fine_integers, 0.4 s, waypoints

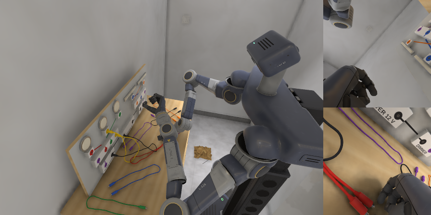R 413 -202 -4, -6 -13 -99, 92 -40 0, 11, tips 17 28 107, 18 65 107, 6 44 74, -10 40 66, -22 39 59. L 523 -76 385, 92 -35 19, 36 93 0, 11, tips 17 -29 106, 18 -66 108, 7 -43 74, -10 -40 66, -21 -39 59. Base. Camera 302 626 878, 16 -79 -59, -98 -21 2
41309,-20209,-368,25640,16735,-1831,1086,1724,2839,10651,1774,6487,10713,623,4363,7436,-1004,4028,6629,-2162,3893,5940,52350,-7629,38525,2512,13627,-3072,1108,1709,-2854,10647,1758,-6578,10805,666,-4345,7363,-974,-4014,6578,-2149,-3896,5913,0,0,0

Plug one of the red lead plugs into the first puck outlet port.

41931,-18653,-562,25652,16743,-1828,1010,1721,3032,10646,1769,6337,10757,621,4366,7448,-1006,4033,6644,-2140,3893,5942,52339,-7662,38524,2510,13625,-3077,1075,1717,-2885,10679,1757,-6589,10811,666,-4346,7373,-976,-4016,6560,-2138,-3893,5887,6,-4,-1
